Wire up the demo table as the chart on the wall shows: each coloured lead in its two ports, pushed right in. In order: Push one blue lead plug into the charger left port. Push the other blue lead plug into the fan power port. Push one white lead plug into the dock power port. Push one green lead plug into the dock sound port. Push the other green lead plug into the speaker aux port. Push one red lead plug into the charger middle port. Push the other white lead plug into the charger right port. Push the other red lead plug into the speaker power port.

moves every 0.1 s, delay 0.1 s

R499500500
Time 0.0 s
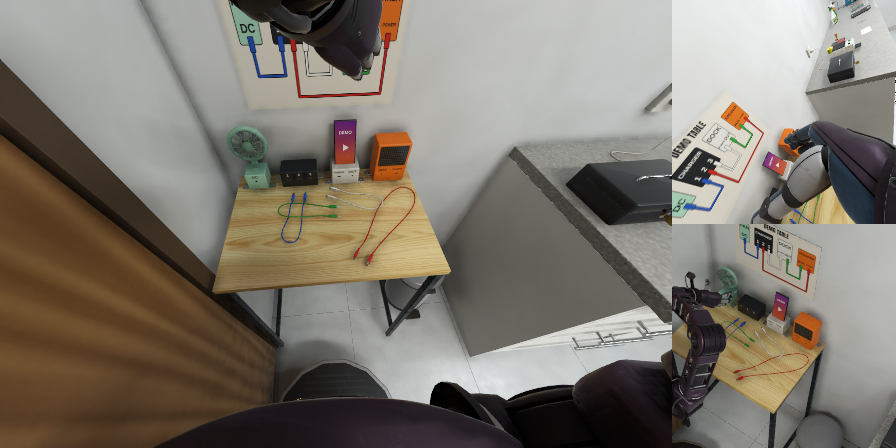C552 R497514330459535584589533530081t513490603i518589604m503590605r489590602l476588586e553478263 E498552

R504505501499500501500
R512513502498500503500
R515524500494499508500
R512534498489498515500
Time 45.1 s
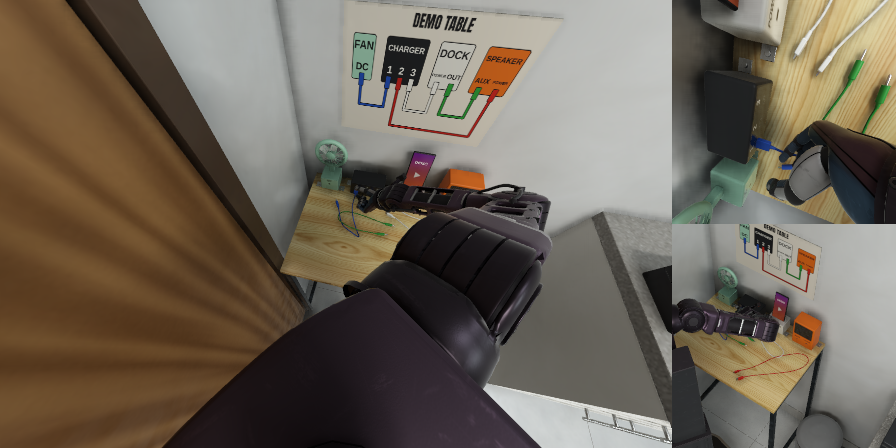C560 R518655372428529563524596483013t512521605i513558605m506537561r491535554l481534548e581582309 E458560

R492493497490491487500
Rm500500501r500500501
Rl500499501
Rr500499501
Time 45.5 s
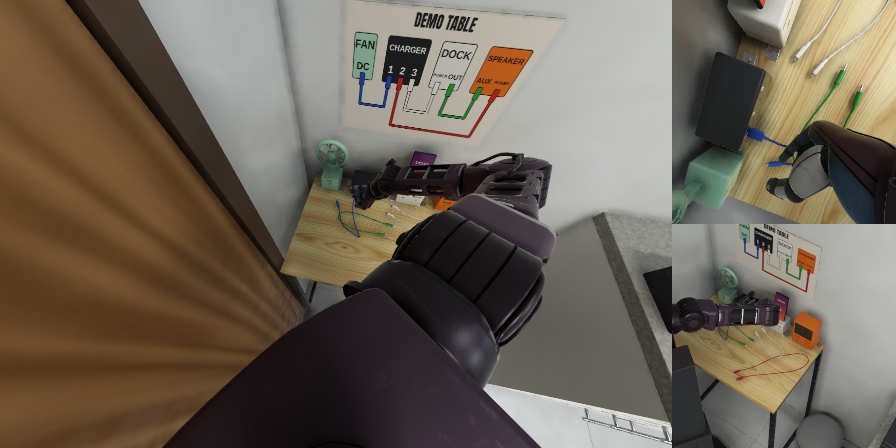C560 R517654370427542554536591478013t512522605i513557605m506536562r491534555l482534549e580577315 E458560

hold
hold
Rt500499500i500502501
Rt500492501i499509502
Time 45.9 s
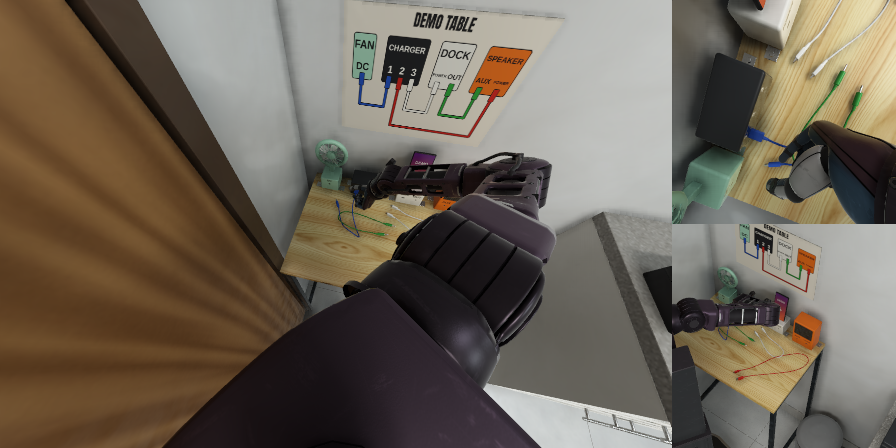C560 R517654371427542554536591478013t512522605i513558606m506536562r491533556l482533550e580577315 E458560

Rt500481501i499520501
Rt500473499i500526498
Rt501475497i501522496
Rt500484497i501513497
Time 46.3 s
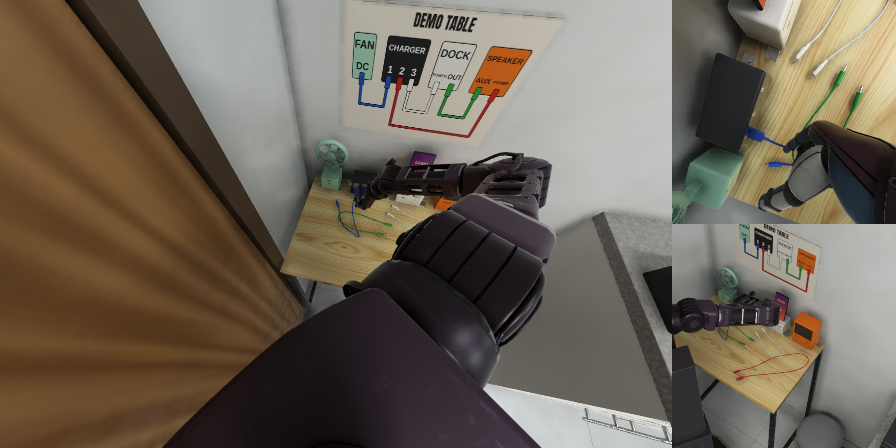C560 R517654371427542554536591478046t512500606i512581606m506537562r491533556l482533550e580577315 E458560

hold
hold
hold
R493499499496493490500t501509500i500491501
R486500499493486480500t501514496i500488497
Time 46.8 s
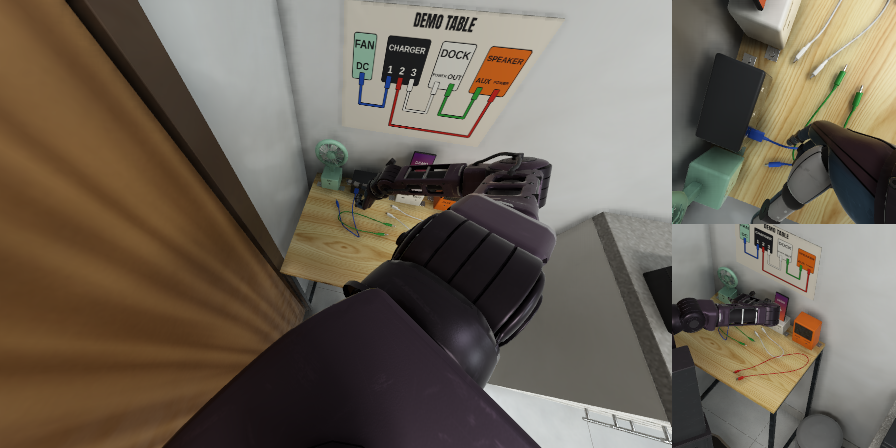C560 R517654370427544553538590477061t512489603i513589604m506537562r491533556l482533550e578577316 E458560

R483502500494483475500t500516490i500488494
R484504500498484474500t500513488i500488487
R485506501502484473500t500511491i500490490
R485508501506485473500t501511495i501490493e466518511
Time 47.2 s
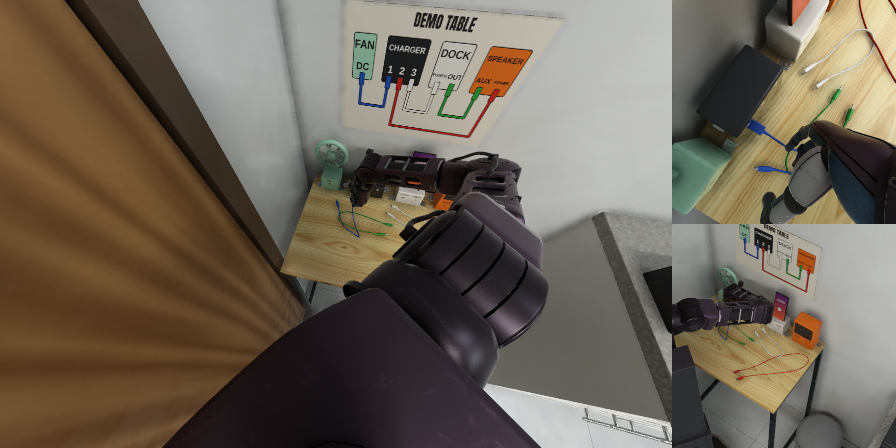C560 R511656370438572533572568486033t513508594i513570595m506537562r491533556l482533550e567585321 E458560

R486510501509487474500t501509498i501491498e466511513
R487512501511488474500i501495500e464508514
R488512501512491477500t500502500i500495500e466506512
R489512500511493481500i500496500e466499514
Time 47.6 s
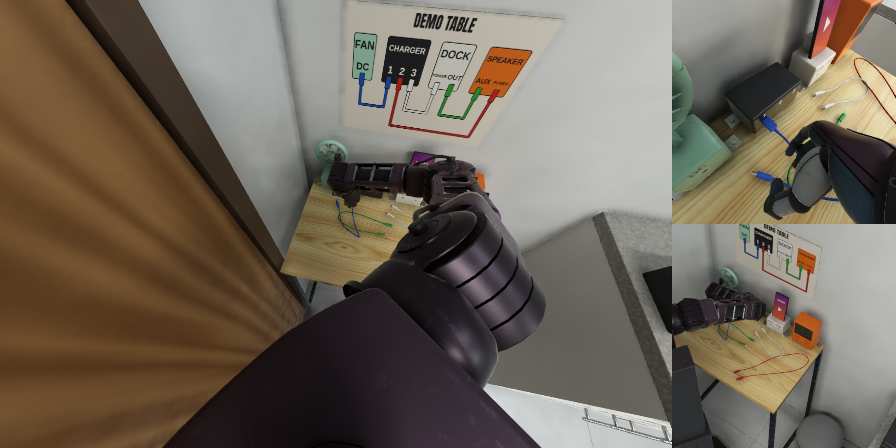C560 R507661371460586532591540506018t514518591i514561591m506537562r491533556l482533550e556588325 E458560

R491512499511494483500e461490518
R493513500512495483500t500502500e454489517
R494514501512496484500t500501499i500498499e450492512
R495514501508497489500t500506498i501493498m500500498r500501498l501500499e460499504
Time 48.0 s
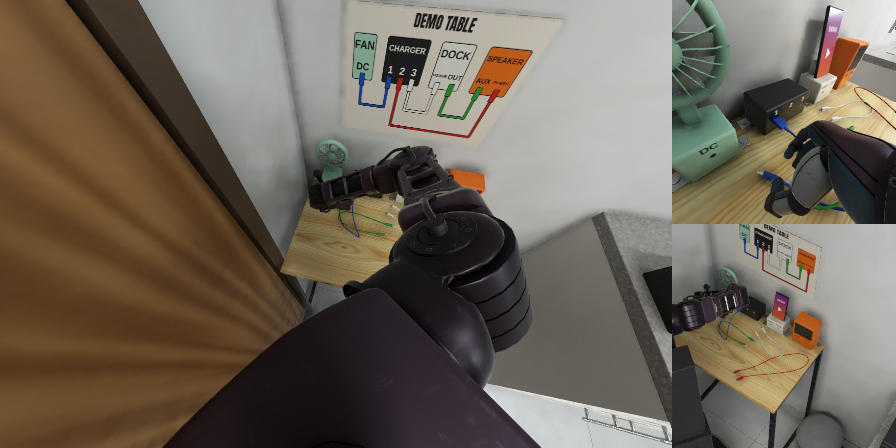C560 R503668372482587547597509521015t514519591i514557591m506537562r491533556l482533550e533585333 E458560

R497513501504498494500t500502499i500498499m499500500r500501500l501500500e473504499
R500509499501500498500t501505499i501496499m500500498r500500498l500500499e488504498
Rt500499501i499504501m500500501r500500501l500500501
hold
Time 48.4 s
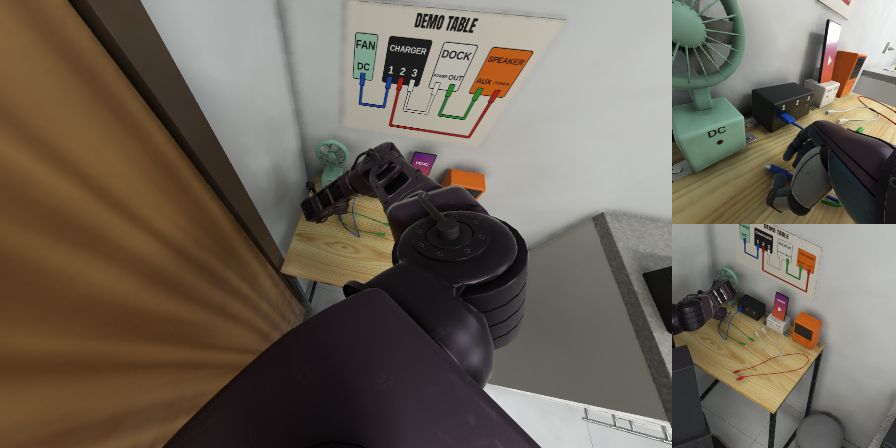C560 R502672373488585551597500523010t514523589i515554590m505536561r492534555l482533549e526586333 E458560

hold
hold
hold
hold
hold
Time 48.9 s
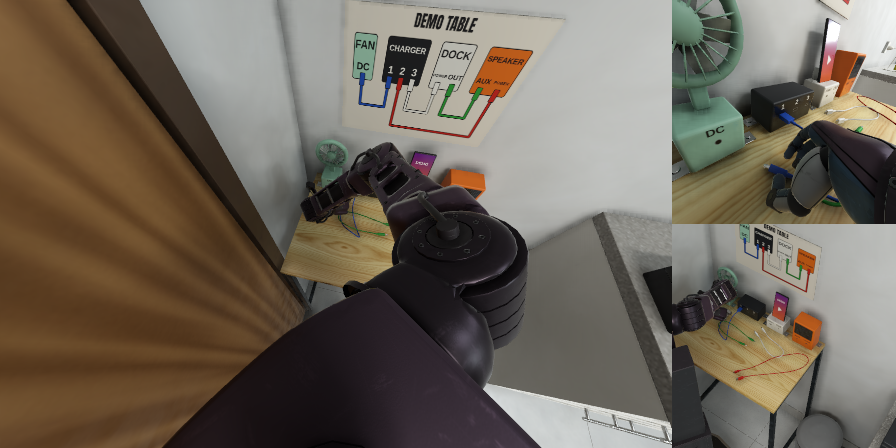C560 R502672373488585551597500523012t514522590i514557591m505536562r492534556l482533550e526586333 E458560

R502505499
R504510499501499500500e494505498
R502511499e493504497
R500507499e493503498
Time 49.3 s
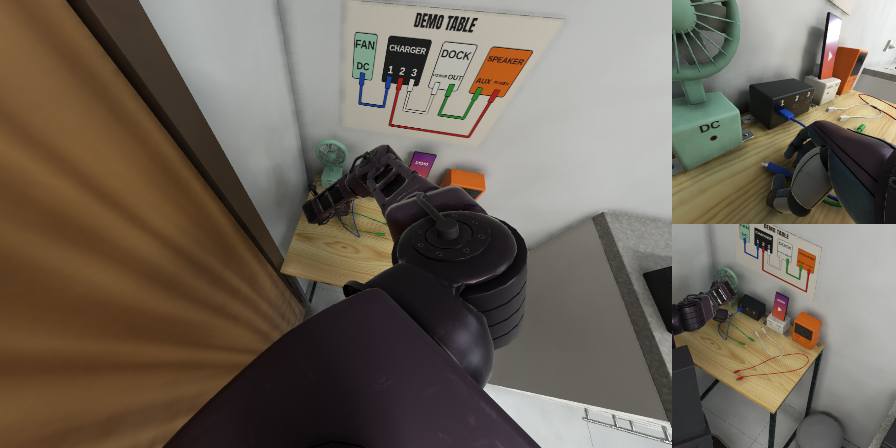C560 R503676373487585552597500524013t514522590i514557591m505536562r492534556l482533550e524588332 E458560

R500504498e493501500
R500502499
R500501499
hold
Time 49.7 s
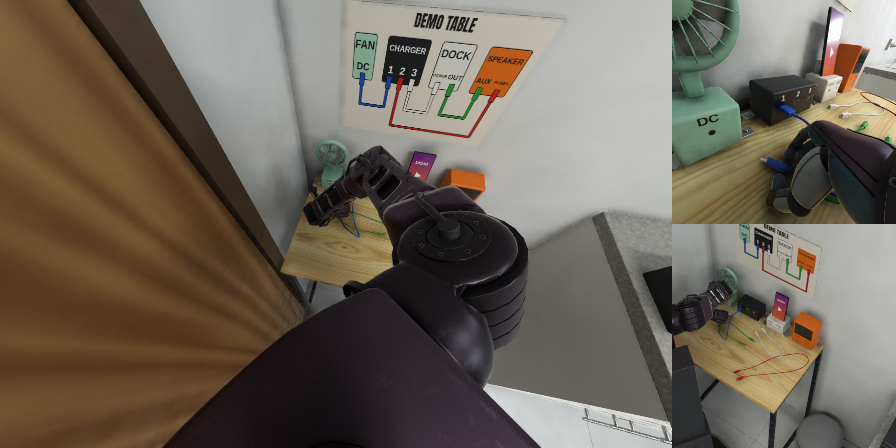C560 R504677373487585552597500524013t514522590i514557591m505536562r491534556l482533550e523588332 E458560

hold
hold
hold
Rt501505500i501496500
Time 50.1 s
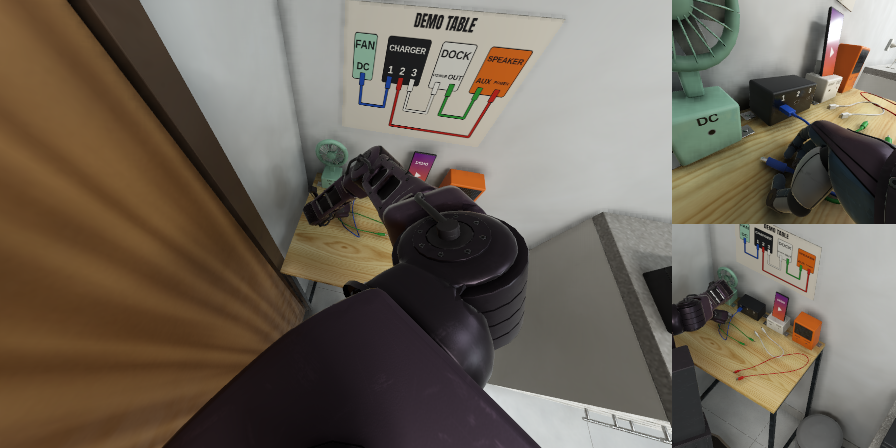C560 R504677373487585551597500524013t514522590i514557591m505536562r491534556l482533550e523588332 E458560

hold
Ri500496500
Rt500502500i500496500
Ri500496500
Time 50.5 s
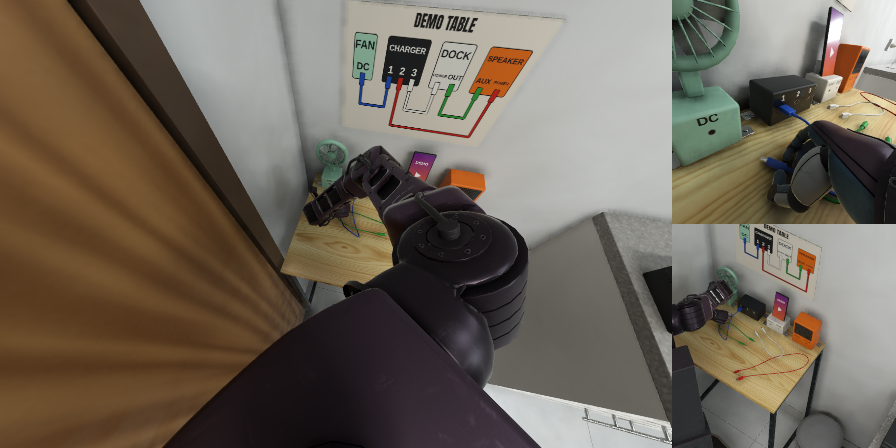C560 R504677373487585551597500524005t515527590i515553591m505536562r491534556l482533550e523588332 E458560

Rt500496500i501496500
Ri501495500
hold
Ri500495500
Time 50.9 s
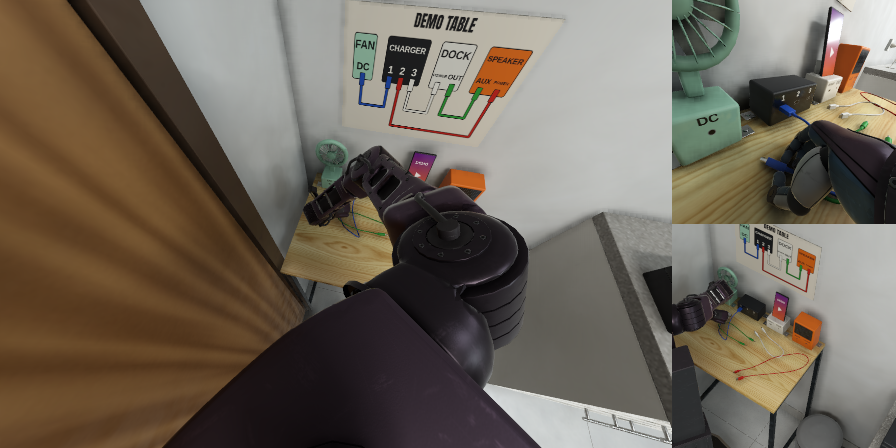C560 R504677373487585551597500524006t515524590i516548591m505536562r491534556l482533550e523588332 E458560

Ri500496500
Ri501496500
Ri501496499
Ri501496499
